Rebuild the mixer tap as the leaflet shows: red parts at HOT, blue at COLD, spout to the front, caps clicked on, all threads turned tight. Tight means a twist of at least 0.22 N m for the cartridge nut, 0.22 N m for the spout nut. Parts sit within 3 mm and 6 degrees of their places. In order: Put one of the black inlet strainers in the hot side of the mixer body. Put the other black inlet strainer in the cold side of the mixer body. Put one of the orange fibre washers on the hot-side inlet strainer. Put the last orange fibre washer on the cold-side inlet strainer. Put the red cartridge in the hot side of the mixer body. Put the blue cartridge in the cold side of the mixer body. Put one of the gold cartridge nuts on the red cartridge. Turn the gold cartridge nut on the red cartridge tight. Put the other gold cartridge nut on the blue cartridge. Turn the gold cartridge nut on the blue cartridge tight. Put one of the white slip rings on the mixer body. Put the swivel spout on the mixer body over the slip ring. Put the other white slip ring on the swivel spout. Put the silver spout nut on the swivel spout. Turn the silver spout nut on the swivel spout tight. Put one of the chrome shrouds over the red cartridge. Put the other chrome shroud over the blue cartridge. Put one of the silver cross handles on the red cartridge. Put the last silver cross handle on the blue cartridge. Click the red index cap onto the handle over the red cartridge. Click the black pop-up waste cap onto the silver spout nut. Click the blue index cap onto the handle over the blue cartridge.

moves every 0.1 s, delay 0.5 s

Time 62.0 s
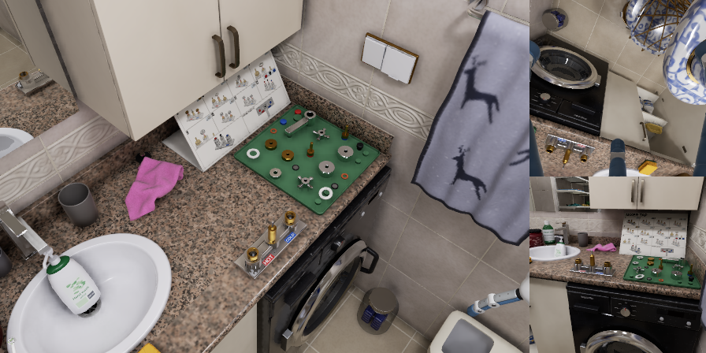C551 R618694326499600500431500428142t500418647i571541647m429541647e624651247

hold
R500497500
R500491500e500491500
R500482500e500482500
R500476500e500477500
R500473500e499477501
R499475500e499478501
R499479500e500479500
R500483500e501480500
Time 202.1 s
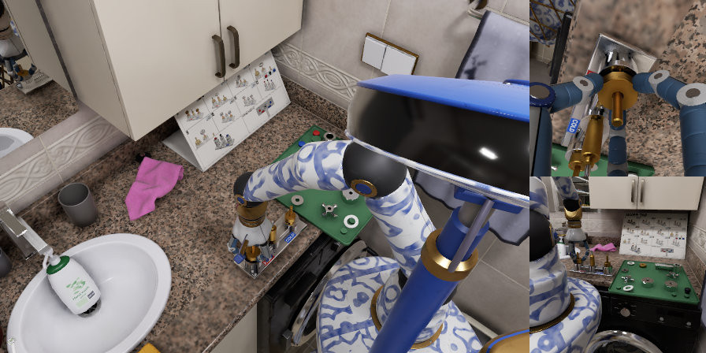C551 R498750394500600500433500574031t500477646i520512646m479512646e545631361

R500499500500544501500t500530484i465481475m535478474
R500499500500544500500t500533480i462479470m538477469
R500499500500544500500t500534479i461478468m539476467
R500499500501544500500
R500499500501544500500
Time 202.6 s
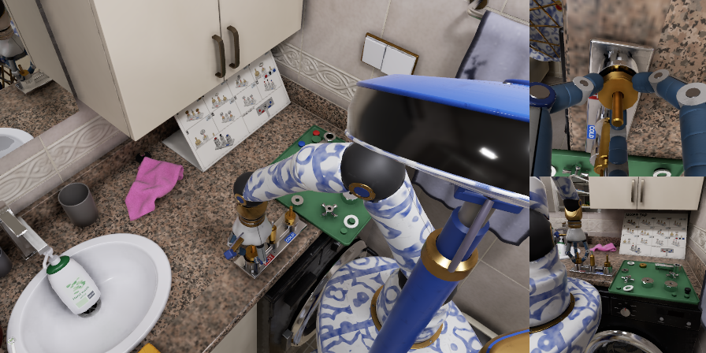C551 R498750394500600500462500592031t500477646i521511646m480512646e544631360

R500499501500544500500
R501499501500542500500e494504487
R501499501500535500500
R501499500500527500500
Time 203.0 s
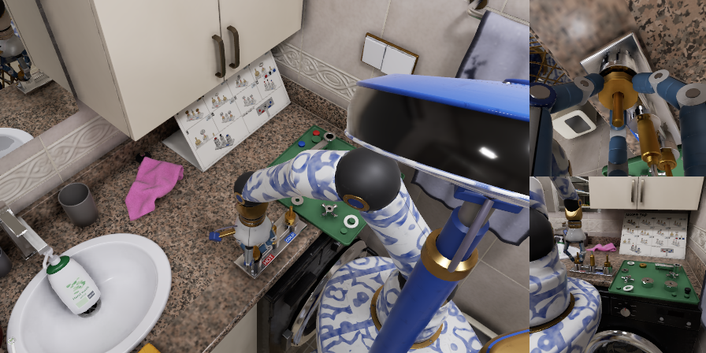C551 R497750394500600499526501596030t500477646i520512646m480512646e542632355

R501499500500520500500t500531482i463479472m537477471
R501499500501517500500t500526486i468483479m531480478
R501499501501514500500t500525487i469484480m530480479
R501499500500512500500t500526486i468483478m531479478
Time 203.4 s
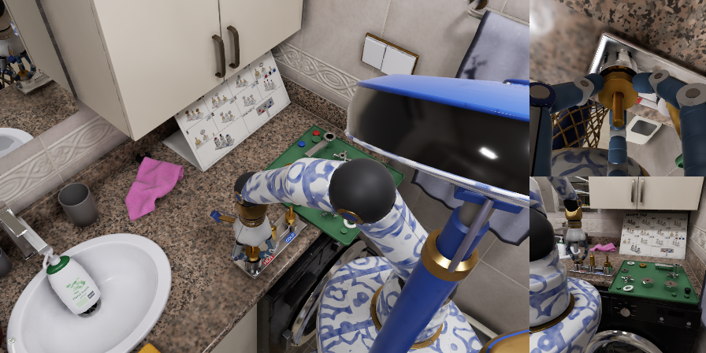C551 R497750394499600500578501562030t500477646i520512646m480512646e540633351

R501499501500511500500t500529484i465481475m534477474
R501499501500510500500t500532481i461481470m537475470
R500499501500509500500t500534480i459481468m537473468
R500499501500508500500i458483468
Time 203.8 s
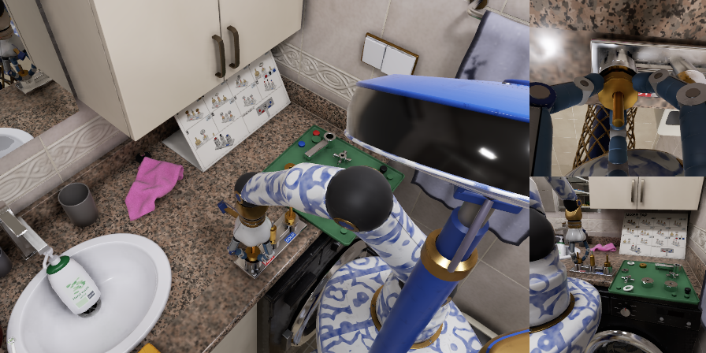C551 R497750394499600500593501536031t500477646i521512646m480512646e538634348

R501499501500505500500i457484467m535471468
Rm534470468
hold
Ri456486467m533469468
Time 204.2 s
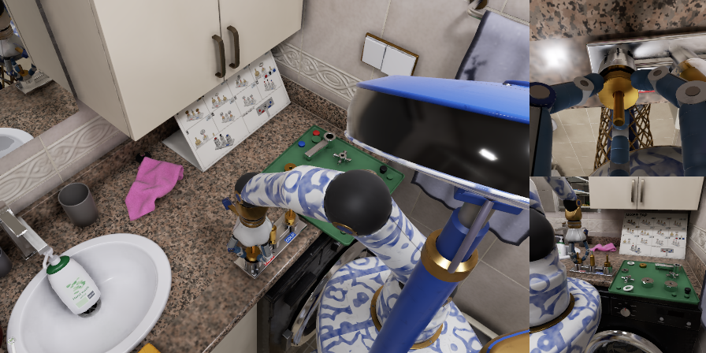C551 R497750394499600500598501522031t500477646i523509646m482514646e538635347

hold
R501499502500504499500i455486467m532468468
R501499502500506499500t500526486i463485476m529475476
R501499502501505500500t500510496i486496495m510490495
Rt500499500i500501500m499500500
Ri500502500
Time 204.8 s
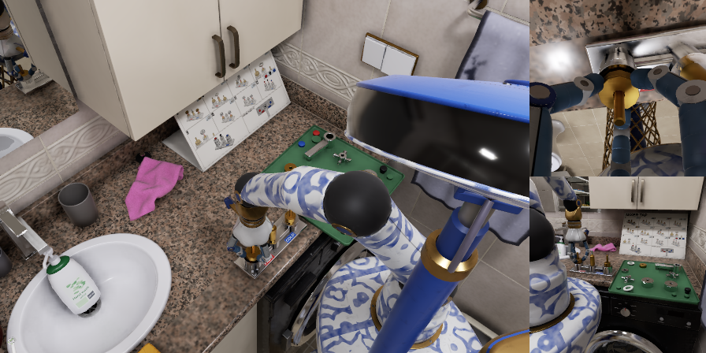C551 R497750394499600500599501517031t500477646i523508646m483515646e537635346

R500499501t500500499i501502500m499500500
Rt500499499i502502500m499500499
Rt500497499i504503500m495501499
Rt500496500i502504500m493500500
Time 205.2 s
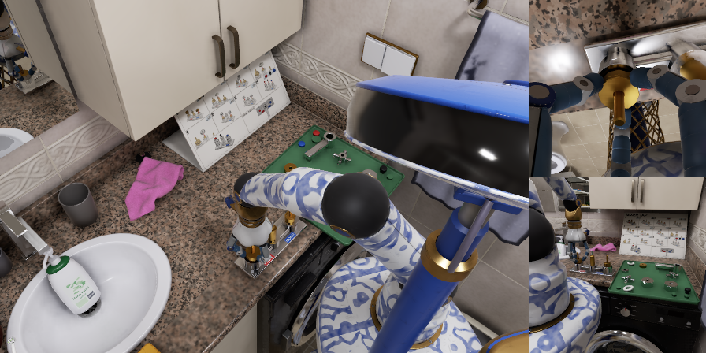C551 R497750394499600500599501513032t500476646i524507646m484516646e537635346

Rt500496501i501505501m493499501
Rt500498501m496499501
Rm499499500
R500496500i500501500m500499500
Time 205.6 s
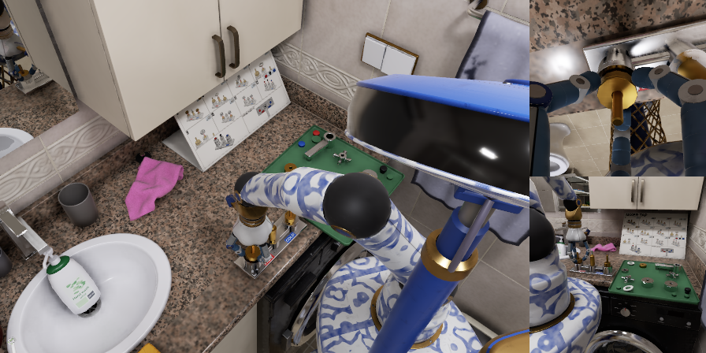C551 R498750394499600500599501511037t500473646i525509646m480517646e537635345

R500490500
R500481500
R501474501t500499500i501501500m498500500
R502469503500497500500
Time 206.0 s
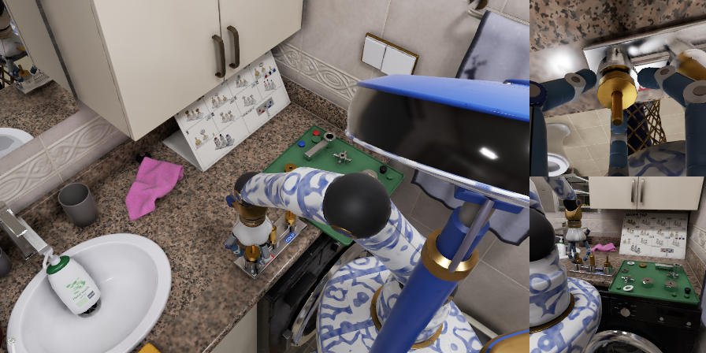C551 R498750394499600500599501511046t500469647i527514647m474516647e537635345

R502469507500492500500i501501500
R504474512500481499500
R506482518500470499500
R508488524499464499500
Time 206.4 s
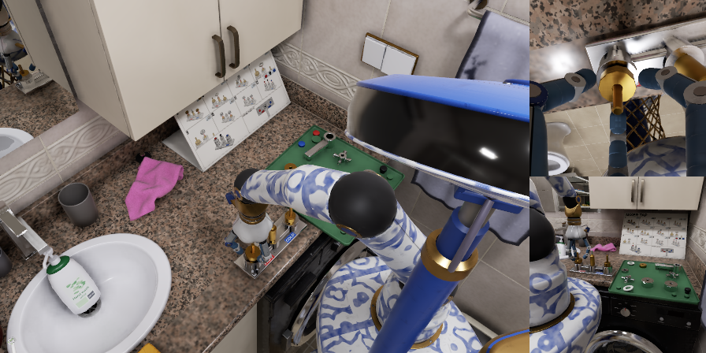C551 R497746394499600500599501511046t500469647i527515647m473516647e540633345

R510492531499463500500
R513496538500463500500e496502519
R515500543500462500500e493504521
R516505546500461500500e490506526
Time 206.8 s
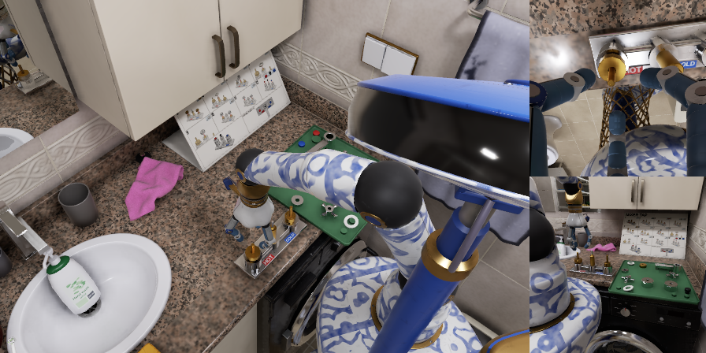C551 R499733397499600500597501525048t500468647i528516647m472516647e548629347

R517509548500461500500e490508529
R517514548501462500500
R516516547501462501500
R516517547500462501500
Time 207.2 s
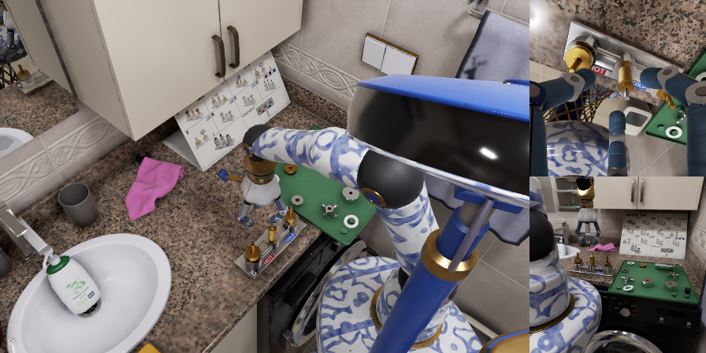C551 R502730408499600499575501567049t500468647i528516647m472516647e549628355

R517517546500462500500
R516516545501462500500
R515515543501461501500
R514514538501461501500
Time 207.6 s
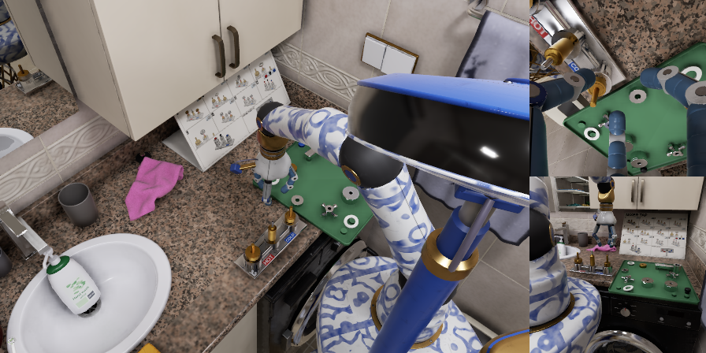C551 R510733430500600500519500598049t500468647i528516647m472516647e544632368

R512513534501462501500e505515528
R510510529501462501500e505514524
R508508524501462500500
R507507520501462500500
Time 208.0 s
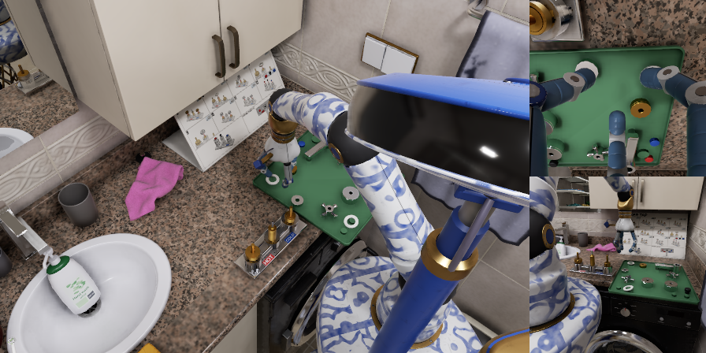C551 R517740450501600500463501593049t500468647i528516647m472516647e543639384

R506506515500464500500
R504503510500472500500
R502502506501482500500
R501501503501492500500
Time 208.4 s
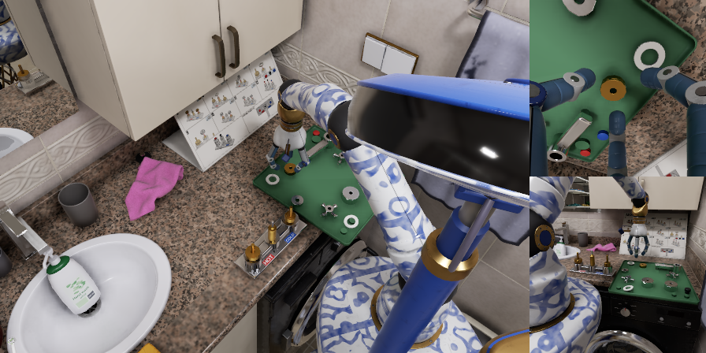C551 R523746465500600500418500558049t500468647i528516647m472516647e545646397

R500500501
R500499500500500500500
hold
R500500500
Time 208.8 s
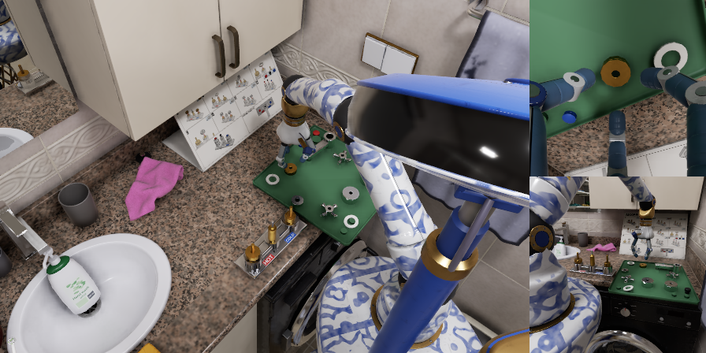C551 R525748472501600500401501510049t500468647i528516647m472516647e549649404

R500505500
R500510500
R500517500500500501500
R500521499
R500520499500500500500
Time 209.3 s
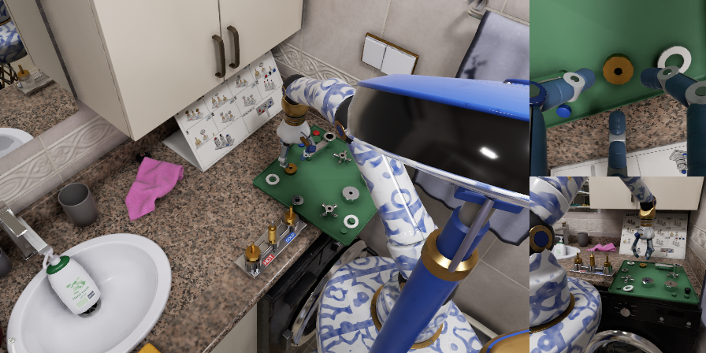C551 R525749473501600500400501503049t500468647i528516647m472516647e549649405

R500515500t500503500i497498500m503499500
R500511500t500505500i495497500m505498500
R500506500t500505500
R500502500t500505500i495497500m504498500
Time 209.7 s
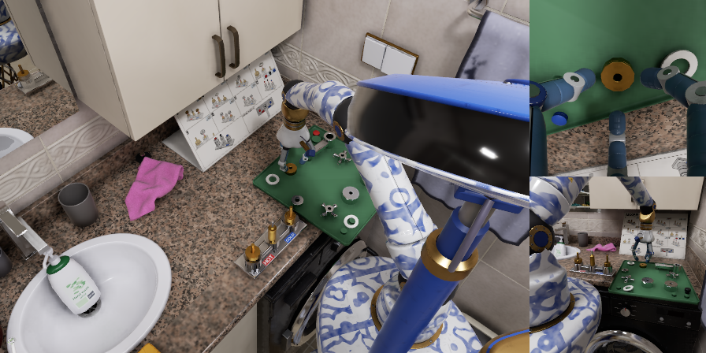C551 R525754473500600500400500503049t500468647i528516647m472516647e549651406

Rt500505500i495497500m504498500
Rt500505500i495497500m504498500
Rt500500499i499500500m504497500
Rt500510496i486492494m512493495
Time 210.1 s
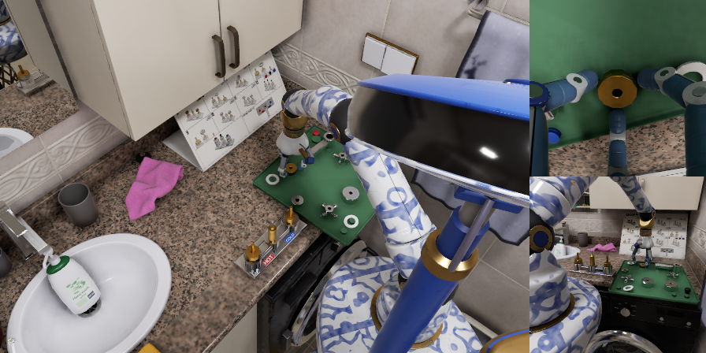C551 R525761473500600500400500503042t500471647i525514647m475515647e548654408

Rt500521490i474485484m524486486
Rt500522490i473485484m525486485
R500498500t500520491i475486485m523487486
R500495500i476486486
R500490498500499500500
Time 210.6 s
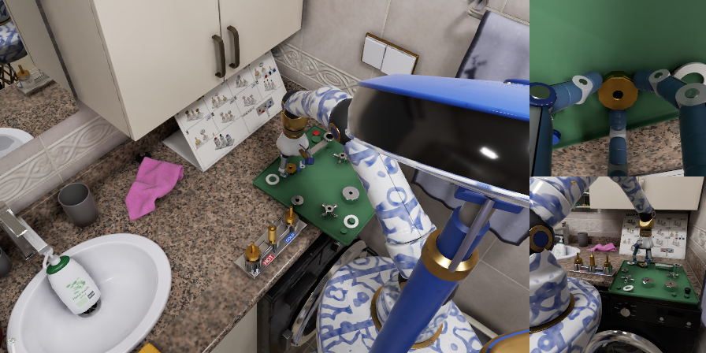C551 R525761473500600500400500503035t500475647i522513648m478513647e548654408

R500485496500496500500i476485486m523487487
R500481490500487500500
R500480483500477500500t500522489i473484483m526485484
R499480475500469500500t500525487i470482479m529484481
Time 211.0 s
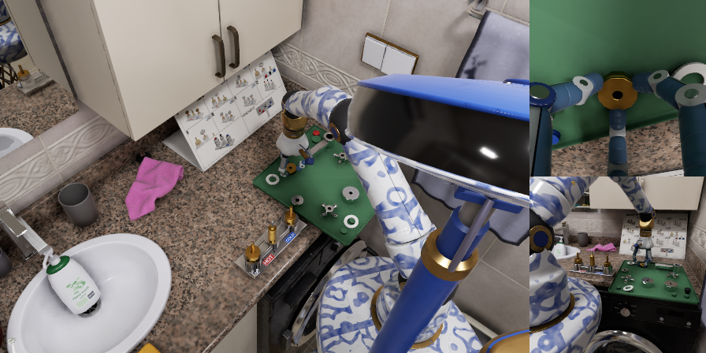C551 R525761473500600500400500503031t500476646i520512647m479512646e548654408

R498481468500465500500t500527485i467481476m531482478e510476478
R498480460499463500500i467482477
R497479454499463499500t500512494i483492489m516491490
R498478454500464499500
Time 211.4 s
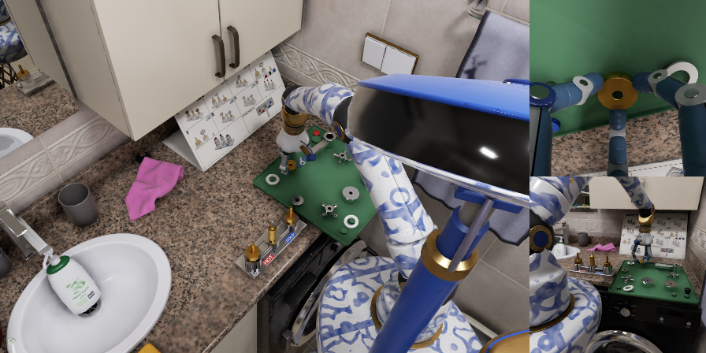C551 R525755471500600501400500494031t500476646i521511647m479512646e549650406

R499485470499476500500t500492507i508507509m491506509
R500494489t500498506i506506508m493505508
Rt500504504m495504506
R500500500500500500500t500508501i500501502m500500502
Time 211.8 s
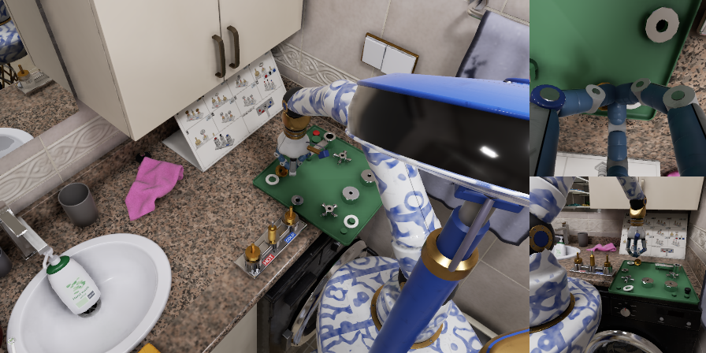C551 R524747457499600501415500447000t500492639i505501638m495502637e555639396

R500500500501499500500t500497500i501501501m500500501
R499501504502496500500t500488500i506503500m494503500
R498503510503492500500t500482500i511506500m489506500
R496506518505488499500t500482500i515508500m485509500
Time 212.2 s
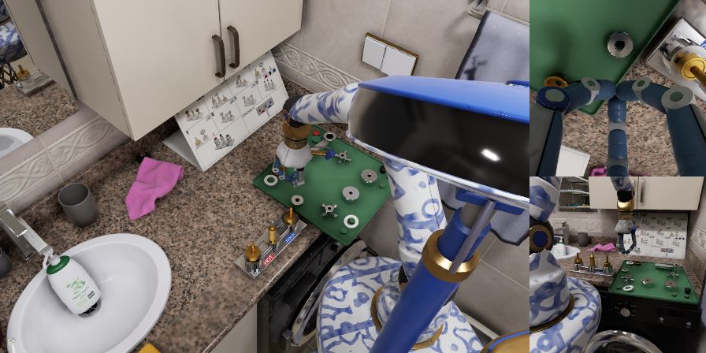C551 R524740445499600501439500421006t500488645i509505644m490505644e560632387

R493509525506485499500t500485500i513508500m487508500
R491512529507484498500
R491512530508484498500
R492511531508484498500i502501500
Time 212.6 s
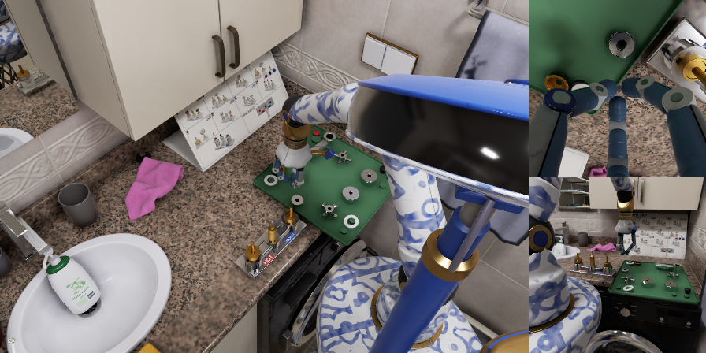C551 R524741445500600502441501419010t500488647i512507647m488507647e560632388

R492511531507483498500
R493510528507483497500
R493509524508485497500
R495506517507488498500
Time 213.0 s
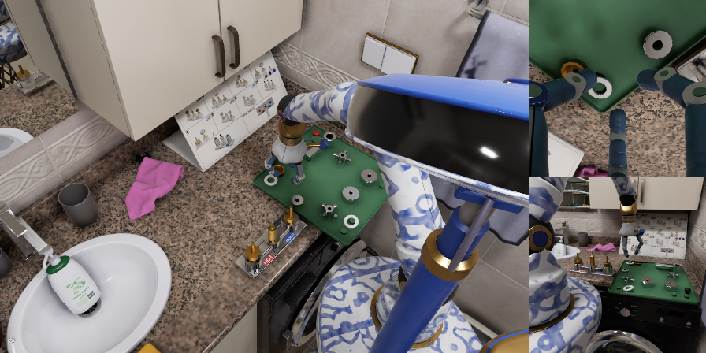C551 R521744455501600510459509409046t500468647i527515646m473515646e557636393

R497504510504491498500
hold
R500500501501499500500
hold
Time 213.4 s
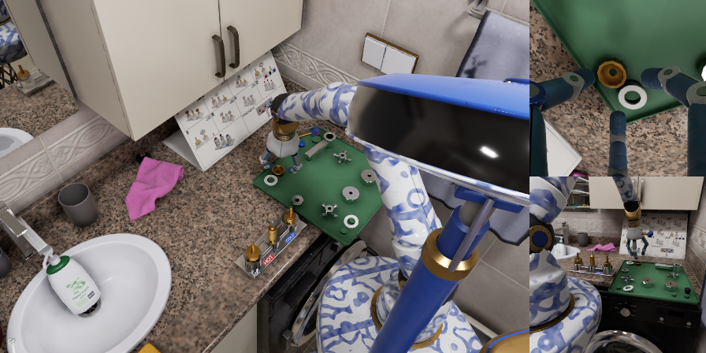C551 R518749469501598520483520403049t500467647i528516646m472516646e554642400

hold
R500504500
R500509500
R500513500
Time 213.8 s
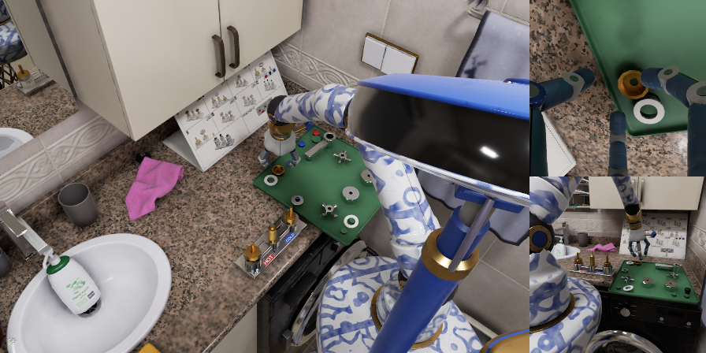C551 R516751474501597526496526403049t500467647i528516646m472516646e552645402

R500515500
R500514500
R500512500
R500507500
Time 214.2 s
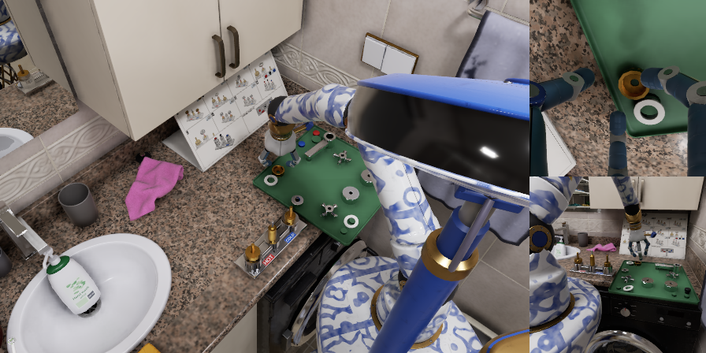C551 R516752474501596526497526404049t500467647i528516646m472516646e552645402

R500504500
hold
hold
Rt500503500i498499500m502499500
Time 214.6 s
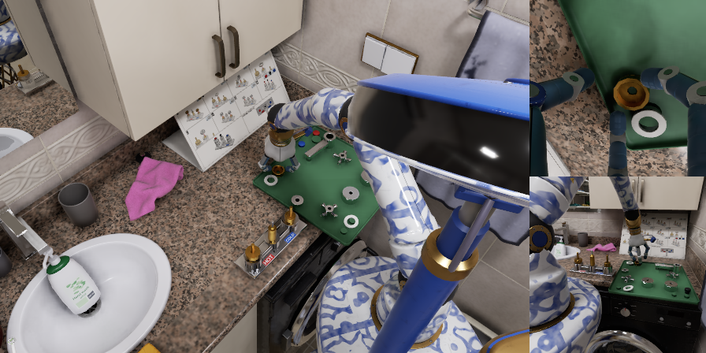C551 R516758474501597526497526404049t500467647i528516646m472516646e551648404

Rt500506500i496498500m504498500
hold
Rt500505500i496498500m504498500
Rt500501500i498499500m501499500
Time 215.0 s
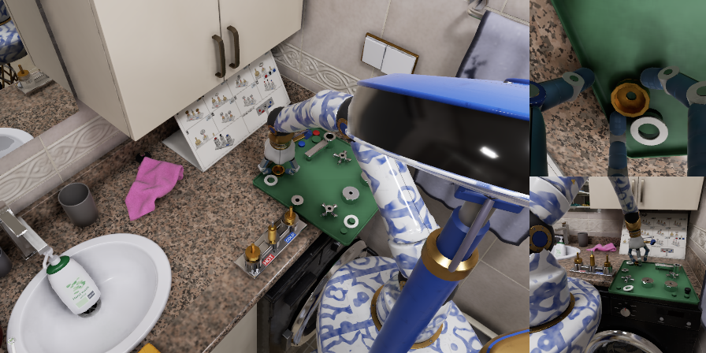C551 R516760474501596526497526404049t500467647i528516646m472516646e550649405

Rt500504498i494497498m505497498
Rt500505498i492495497m508496497
Rt500505498i492496497m508496497
Rt500504499i491496497m509496497
hold
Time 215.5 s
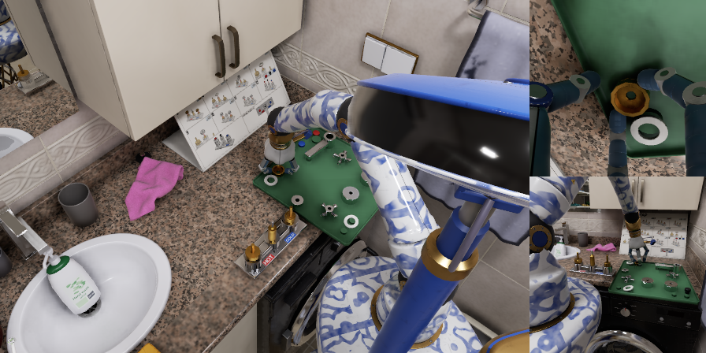C551 R516760474501596526497526404041t500474647i526515647m474515647e550649405

hold
hold
R500498500
R500496500
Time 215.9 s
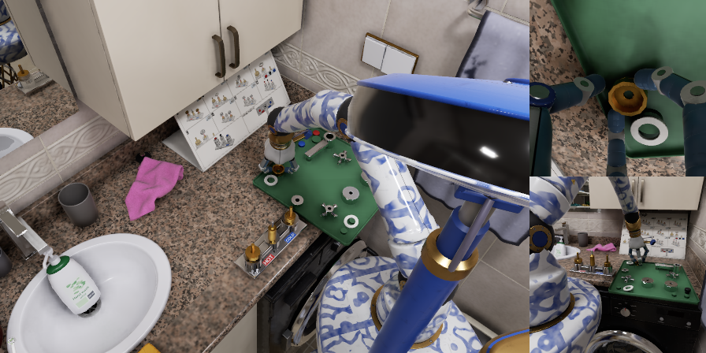C551 R516760474501596526497526404035t500479645i525512646m475512646e550649405

R500492500
R500490500500502500500
R500491501499509502500
R500494502498517504500e496500497
R500497504497526507500
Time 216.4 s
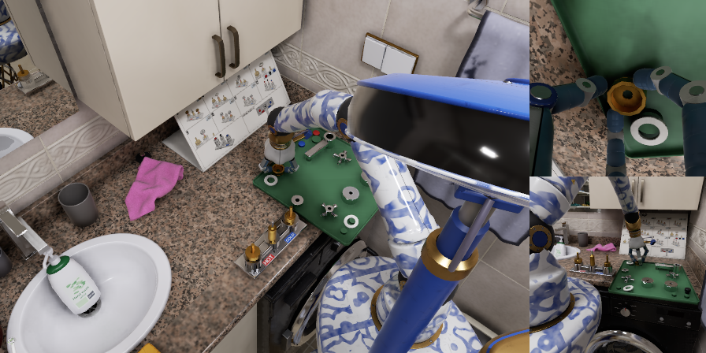C551 R516760474501596526497526404033t500480644i524511646m475511646e550649405

R499498505496534508500t500494502i497502501m503502501
R498498507496538508500i497503501m504502501
R498500507496538507500i496503501m505502501
R498500507496538507500
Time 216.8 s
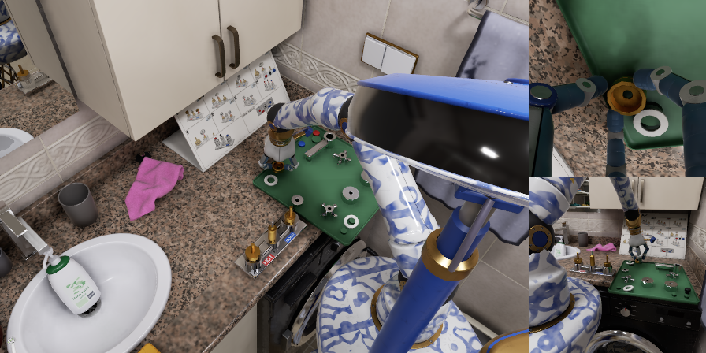C551 R516757474501597526491526404033t500480644i524511646m475511646e551647404

R499500507496538507500i494500499m506500499
R499500507496538506500m506499498
R498500507496539505500i493499498m507499498
R498500507496539504500i492498497
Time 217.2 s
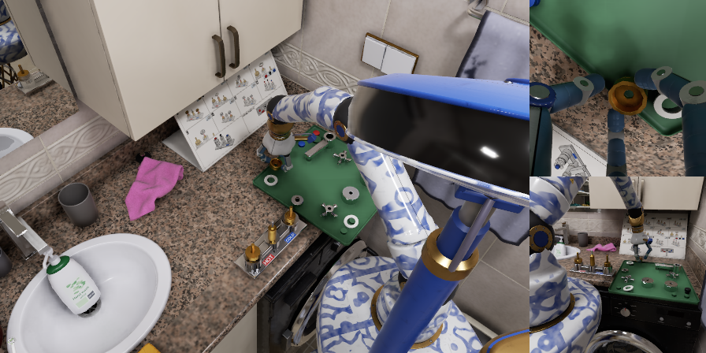C551 R516756476501598520446518418038t500476646i525513647m475513647e548650404

R498500507496538504500m508498498e490514505
R499500507496538504500i491498496m508498497e491514505
R499500507495538503500i491498497
R499500507495538502500i491498497m509498497
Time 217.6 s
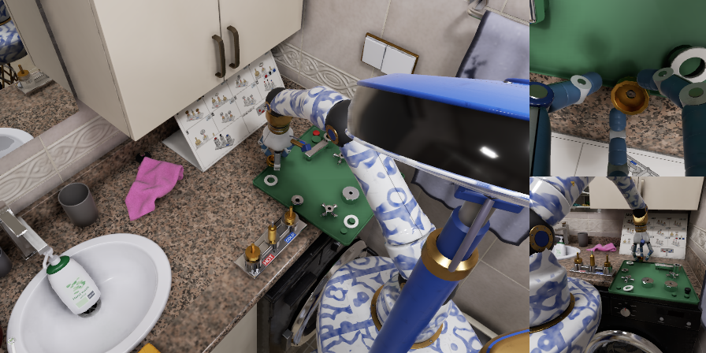C551 R515756479501599514409506460039t500475646i525515648m475514648e545654407

R498500507496535501500i490498497m510498497
R498501506498524500500i490497497
R499503505499512500500m511498496
R500505503500505501500i489497496
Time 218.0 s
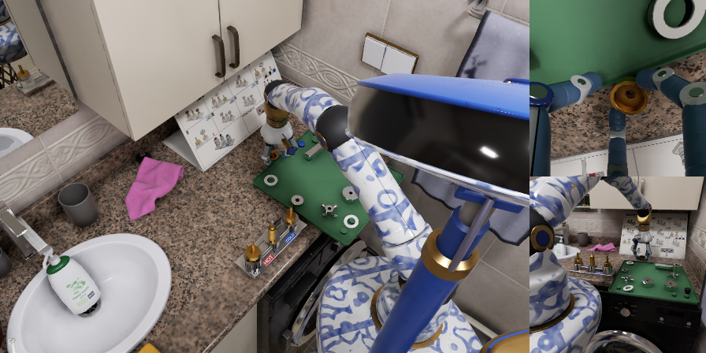C551 R514756482501600507401499517039t500475646i525514647m475514648e541660409

R500506502m511498496
R500505501500500500500i488498496m511498496
R500504500i487498496m512498496
hold
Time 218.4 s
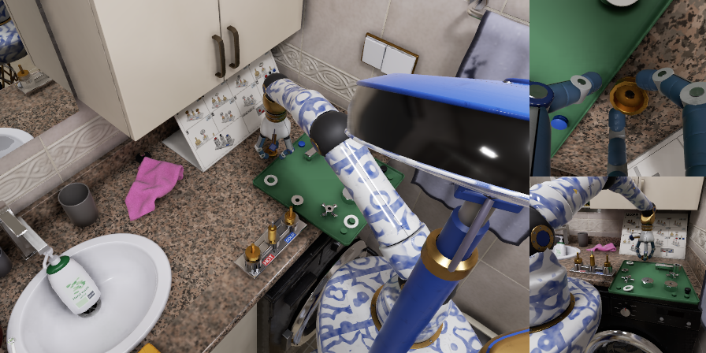C551 R513756484501600501420500561038t500475646i525514647m475513647e539666412

Rm513498496
Ri486499496
hold
Ri485499496m514498496
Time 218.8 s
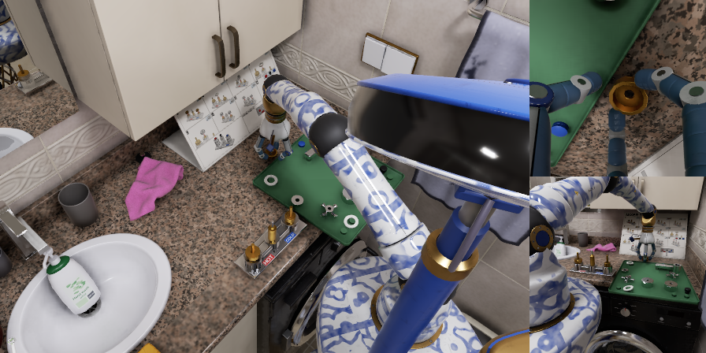C551 R513759485500600500423500564038t500475646i525512647m476513647e539669413

R501499500
hold
R502499499i484498495m515498495
R503499498m516498495
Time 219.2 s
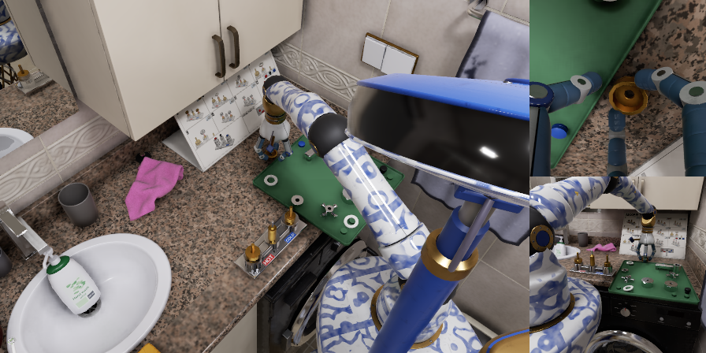C551 R513759485500600501423500564037t500475646i524513647m476513647e539669413

R504498497
R503497497i483498495
R503496498m517498494
R503496498i483498494m517497494
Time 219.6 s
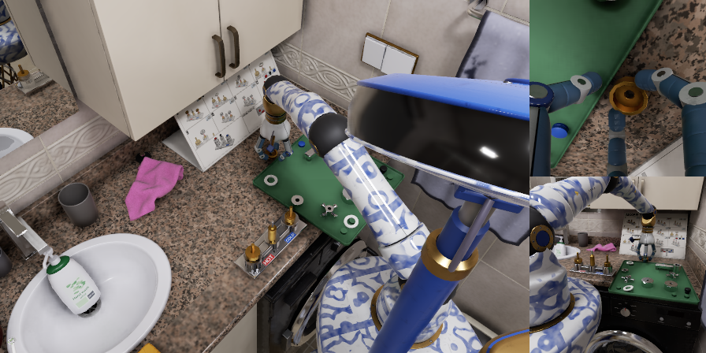C551 R513759485500600501423500564038t500475646i524513647m476513647e539669413

R503496497i482497494m518497494
R503496497m518496494
R504497497i482497493
R504497496i481496493m518496493
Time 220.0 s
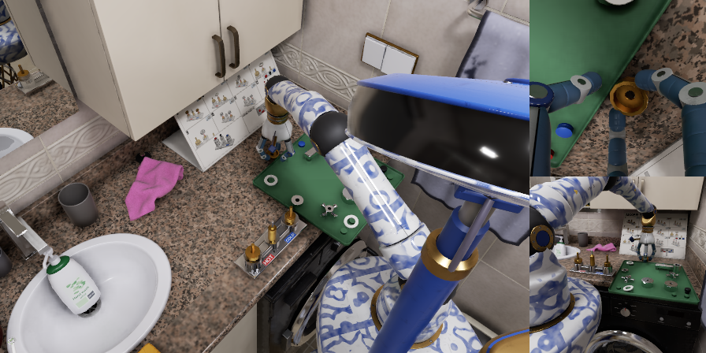C551 R515758484500600501423500564038t500475646i524513647m476514647e540667412

R504498496m519495493
R505499496
R504500497i481496492
R504500497i480495492m520495492
